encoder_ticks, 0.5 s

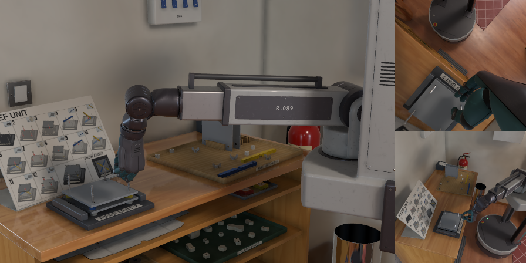R joints -36 93 86 -17 -82 -123, 604 282 157, 79 -29 -53, -50 19 -85, 21, tips 15 30 122, 24 65 123, 6 65 123, -9 31 78, -18 32 70. Torso joints 684. Base. Camera -214 1448 627, 43 -86 -25, -90 -45 -1
1637,3111,86,1851,1117,651,21,15,30,122,24,65,123,6,65,123,-9,31,78,-18,32,70,684,0,0,2048

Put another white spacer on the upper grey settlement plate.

1638,3111,86,1851,1117,651,66,15,-10,121,16,104,119,6,38,90,-9,31,77,-18,32,70,684,0,0,2048
